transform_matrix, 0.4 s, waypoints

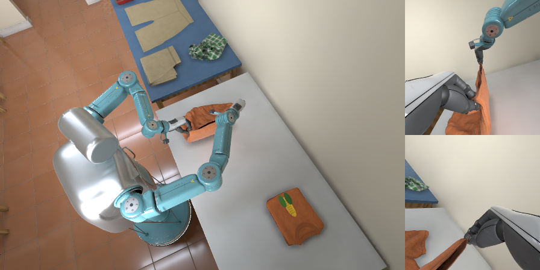R 721 -93 1037, 27 22 -94, 94 13 30, 0, tips 10 44 124, 21 46 124, 5 53 127. L 448 -20 1037, 28 -31 -91, -96 -16 -24, 0, tips 12 -41 125, 22 -50 126, 3 -52 126. Base. Camera 234 -602 2118, 20 42 -88, 77 -63 -12
right matrix: -0.192 0.944 0.268 0.721 0.967 0.134 0.219 -0.093 0.171 0.301 -0.938 1.037; gripper: 0.000; thumb: 0.010 0.044 0.124; index: 0.021 0.046 0.124; middle: 0.005 0.053 0.127
left matrix: 0.070 -0.956 0.284 0.448 -0.937 -0.160 -0.310 -0.020 0.342 -0.245 -0.907 1.037; gripper: 0.000; thumb: 0.012 -0.041 0.125; index: 0.022 -0.050 0.126; middle: 0.003 -0.052 0.126
base: 0.000 0.000 0.000

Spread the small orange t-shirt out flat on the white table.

right matrix: -0.261 0.931 0.256 0.728 0.950 0.201 0.239 -0.036 0.171 0.306 -0.937 1.037; thumb: 0.021 0.081 0.103; index: 0.017 0.023 0.111; middle: 0.005 0.036 0.118
left matrix: 0.138 -0.943 0.304 0.449 -0.930 -0.228 -0.287 0.018 0.340 -0.243 -0.909 1.037; thumb: 0.020 -0.082 0.102; index: 0.018 -0.024 0.111; middle: 0.005 -0.037 0.118
base: -0.002 -0.005 -0.068
